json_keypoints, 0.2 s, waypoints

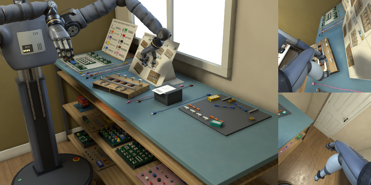R 435 73 1168, 0 0 -100, 100 0 0, 96, tips 15 -12 123, 21 106 124, 4 106 125, -13 107 122, -28 104 102. L 261 618 963, 0 -1 -100, 90 43 0, 30, tips 15 -24 124, 24 -70 126, 6 -70 125, -10 -40 66, -21 -39 60. Base. Camera 1737 -335 1544, -79 47 -40, 53 85 -5
{"right": {"points": [434.9, 72.7, 1288.0, 376.8, 72.8, 1168.1, 492.8, 72.7, 1168.0], "thumb": [14.9, -12.1, 123.1], "index": [21.1, 105.7, 124.2], "middle": [3.9, 106.3, 125.3], "ring": [-12.6, 106.7, 121.6], "little": [-28.2, 104.4, 102.2]}, "left": {"points": [261.2, 618.9, 1083.1, 283.8, 629.0, 963.1, 238.6, 607.4, 963.2], "thumb": [14.6, -24.5, 124.4], "index": [23.5, -69.5, 125.7], "middle": [6.0, -69.7, 125.3], "ring": [-10.0, -40.5, 66.2], "little": [-21.5, -39.2, 59.8]}, "base": [0.0, 0.0, 0.000]}

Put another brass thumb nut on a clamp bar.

{"right": {"points": [434.9, 72.7, 1288.0, 376.9, 72.7, 1168.0, 492.9, 72.6, 1168.0], "thumb": [14.9, -12.0, 123.1]}, "left": {"points": [261.3, 618.8, 1083.2, 284.2, 629.1, 963.2, 238.5, 607.4, 963.3], "thumb": [14.2, -24.0, 124.7], "middle": [6.0, -70.1, 125.5], "ring": [-10.1, -40.4, 65.5], "little": [-21.2, -39.3, 59.9]}, "base": [6.6, 0.0, 0.000]}
